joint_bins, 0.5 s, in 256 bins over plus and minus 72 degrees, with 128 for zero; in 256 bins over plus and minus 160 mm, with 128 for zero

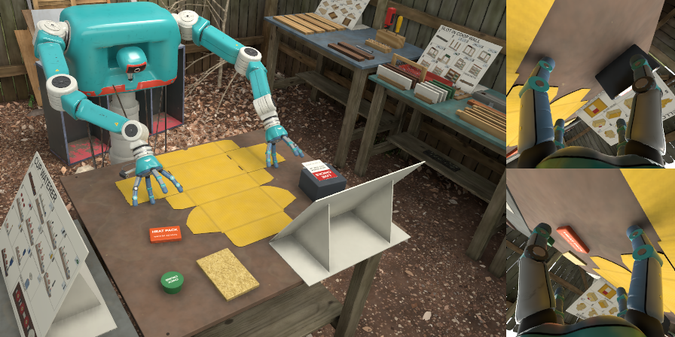R joints 74 25 -69 49 40 -45 -35, 751 -163 823, 74 2 -67, -2 100 1, 126, tips 0 -74 122, 70 0 124, 0 74 122, -74 0 122. L joints 68 43 -66 56 49 -39 -48, 747 326 823, 74 1 -67, -1 100 0, 126, tips 0 74 123, 70 0 124, 0 -74 122, -74 0 122. Torso joints 372. Base. Camera 1822 -606 1706, -67 50 -55, 54 84 9

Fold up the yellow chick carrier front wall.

124 137 128 149 120 119 139 255 128 128 128 131 128 128 128 128 128 128 128 128 125 137 126 147 119 123 142 255 128 128 128 131 128 127 128 128 128 128 128 128 128 128 128 128
